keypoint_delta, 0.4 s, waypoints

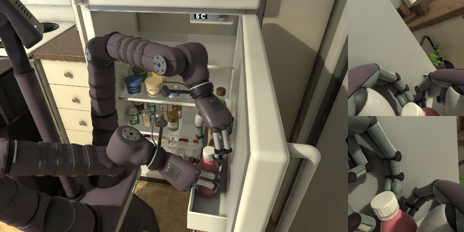R 81 560 497, 63 62 47, 60 0 -80, 55, tips 16 6 140, 25 76 141, 7 76 141, -9 37 57, -23 35 52. L 84 488 504, 2 100 -5, -54 5 84, 43, tips 15 -13 139, 24 -71 141, 7 -71 141, -9 -32 70, -22 -32 62. Camera 585, -1 59 80, 100 2 0

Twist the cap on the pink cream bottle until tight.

R500500500509501489491501512t501529495i497484496m500484495r500500500l500499501 L494501493479500466544498552t500500500i500500500m500500500r500500500l500500500
